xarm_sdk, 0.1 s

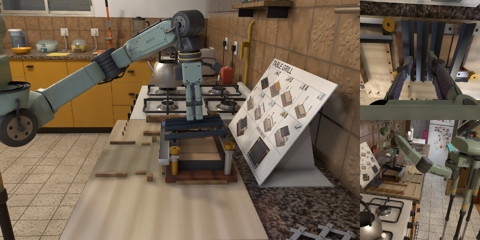R 735 -79 134, 9 -2 -100, -19 -98 0, 33. Base. Camera 481 -860 401, 25 91 -34, 97 -26 1
arm.set_servo_cartesian([734.7, -78.6, 133.5, 179.9, -5.2, -10.9])
arm.set_gripper_position(234)
base.move(0.0, 0.0, 0.0)

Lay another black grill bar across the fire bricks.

arm.set_servo_cartesian([746.4, -54.2, 148.6, 179.9, -5.2, 1.6])
base.move(0.0, 0.2, 0.0)
